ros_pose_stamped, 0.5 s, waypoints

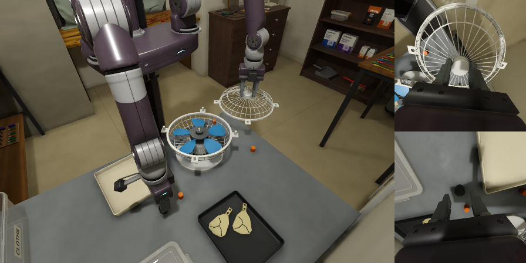R 473 -326 57, -1 1 -100, -97 24 2, 47. L 393 221 147, -1 0 -100, 79 61 -1, 41. Base. Camera 783 -473 632, -52 52 -68, 71 70 -2
right_pose: {position: {x: 0.4731, y: -0.3256, z: 0.0575}, orientation: {x: 0.615, y: -0.789, z: -0.007, w: 0.004}}
right_gripper: {position: 0.0469}
left_pose: {position: {x: 0.3933, y: 0.2209, z: 0.1469}, orientation: {x: -0.440, y: -0.898, z: 0.004, w: 0.004}}
left_gripper: {position: 0.0409}
base: {forward: 0.0000, left: 0.0000, turn_left: 0.000}

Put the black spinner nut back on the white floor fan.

right_pose: {position: {x: 0.4740, y: -0.3240, z: 0.0135}, orientation: {x: 0.628, y: -0.778, z: -0.002, w: 0.004}}
left_pose: {position: {x: 0.3927, y: 0.2215, z: 0.1473}, orientation: {x: -0.440, y: -0.898, z: 0.004, w: 0.004}}
left_gripper: {position: 0.0310}
